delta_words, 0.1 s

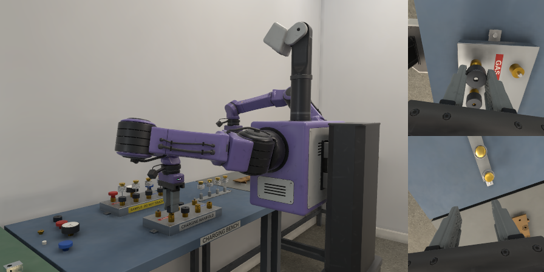R 153 167 1578, 0 100 0, -63 0 78, 50. L -115 319 1051, 0 100 0, -66 0 75, 31. Base. Camera 405, 0 6 100, 100 0 0

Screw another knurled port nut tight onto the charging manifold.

R right 0 L down 13 close 10
